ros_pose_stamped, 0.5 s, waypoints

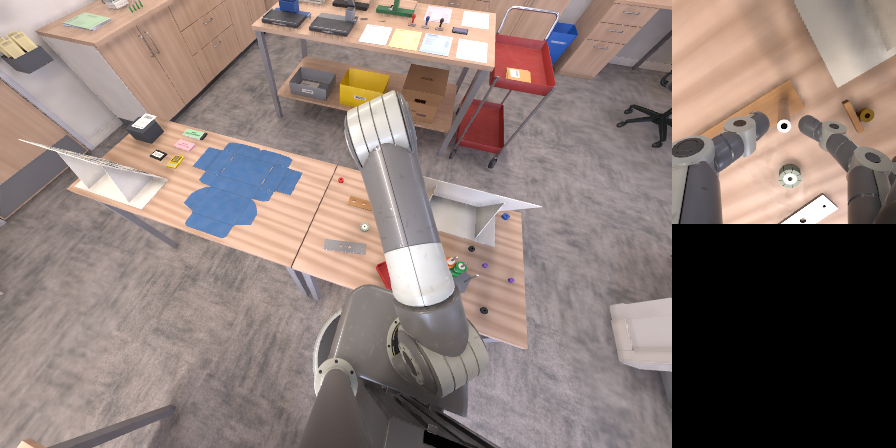R 617 140 903, 11 -8 -99, -58 -81 1, 28, tips 0 -27 176, 30 124 157, 0 25 178, -30 122 159. Base. Camera 2 177 1722, 45 15 -88, 31 -95 0
pose: {position: {x: 0.6172, y: 0.1396, z: 0.9034}, orientation: {x: 0.950, y: -0.304, z: 0.064, w: 0.024}}
gripper: {position: 0.0284}
thumb: {thumb_x: 0.0000, thumb_y: -0.0268, thumb_z: 0.1757}
index: {index_x: 0.0303, index_y: 0.1244, index_z: 0.1567}
middle: {middle_x: 0.0000, middle_y: 0.0249, middle_z: 0.1777}
ring: {ring_x: -0.0303, ring_y: 0.1223, ring_z: 0.1592}
base: {forward: 0.0000, left: 0.0000, turn_left: 0.000}

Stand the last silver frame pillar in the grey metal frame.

pose: {position: {x: 0.6167, y: 0.1394, z: 0.8692}, orientation: {x: 0.950, y: -0.306, z: 0.066, w: 0.022}}
gripper: {position: 0.0141}
thumb: {thumb_x: 0.0000, thumb_y: -0.0200, thumb_z: 0.1747}
index: {index_x: 0.0303, index_y: 0.1235, index_z: 0.1577}
middle: {middle_x: 0.0000, middle_y: 0.0161, middle_z: 0.1762}
ring: {ring_x: -0.0303, ring_y: 0.1242, ring_z: 0.1577}
